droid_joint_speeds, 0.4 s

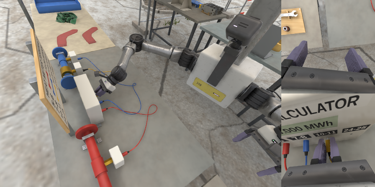R joints 97 68 -102 104 -137 54 67, 624 -443 76, 78 -19 -59, -24 -97 0, 13. L joints 114 56 -77 110 -78 95 28, 478 257 288, 37 -17 -91, -49 -87 -3, 94. Torso joints 177. Base. Camera 847 81 710, -50 -42 -76, -72 69 8

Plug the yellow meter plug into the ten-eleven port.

[0.00, -0.08, 0.02, -0.18, 0.07, -0.07, -0.10, 1.00, 0.00, -0.01, 0.00, -0.02, -0.01, 0.00, -0.01, 0.00, 0.000, 0.000, 0.000, 0.000]
